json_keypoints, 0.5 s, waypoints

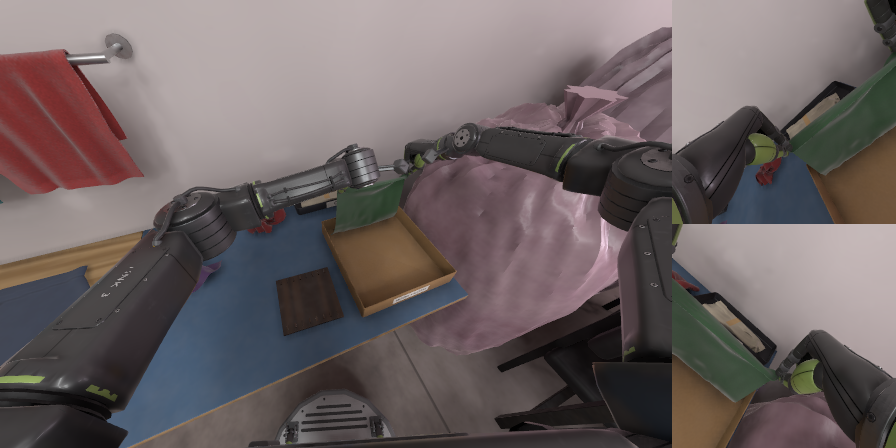R 706 -262 1025, 24 9 -97, 85 45 26, 0, tips 8 43 123, 17 46 124, 6 45 62, -10 43 56, -22 42 51. L 623 -53 1026, 25 9 -97, -95 -15 -26, 0, tips 8 -45 124, 17 -48 125, 6 -46 63, -10 -43 56, -22 -42 51. Base. Head -3 46. Camera 105 -7 1423, 69 -3 -72, -5 -100 0
{"right": {"points": [676.3, -272.2, 1140.8, 697.0, -266.4, 1022.4, 714.1, -257.3, 1027.5], "thumb": [8.2, 42.6, 123.2], "index": [17.4, 46.5, 124.0], "middle": [6.1, 45.0, 62.3], "ring": [-10.0, 43.2, 55.8], "little": [-21.8, 41.7, 50.5]}, "left": {"points": [594.0, -63.2, 1141.5, 613.9, -54.4, 1023.0, 633.0, -51.3, 1028.2], "thumb": [7.8, -45.4, 124.2], "index": [17.5, -47.7, 124.5], "middle": [6.3, -46.2, 62.8], "ring": [-10.4, -42.7, 55.8], "little": [-22.0, -41.6, 50.5]}, "base": [0.0, 0.0, 0.000], "head": [-0.050, 0.804]}

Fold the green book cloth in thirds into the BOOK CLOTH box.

{"right": {"points": [648.8, -282.6, 1123.3, 669.4, -276.9, 1004.8, 686.5, -267.8, 1009.9], "thumb": [17.1, 62.1, 115.4], "index": [20.2, 30.5, 115.9], "ring": [-10.1, 43.4, 55.7], "little": [-21.4, 41.7, 50.5]}, "left": {"points": [566.6, -72.8, 1123.9, 586.1, -63.8, 1005.4, 605.2, -60.8, 1010.5], "thumb": [16.7, -68.0, 116.0], "index": [21.3, -27.3, 114.3], "middle": [6.4, -44.7, 62.8], "ring": [-10.7, -43.0, 55.8], "little": [-21.5, -41.6, 50.4]}, "base": [-0.1, 0.2, 0.000], "head": [-0.052, 0.804]}
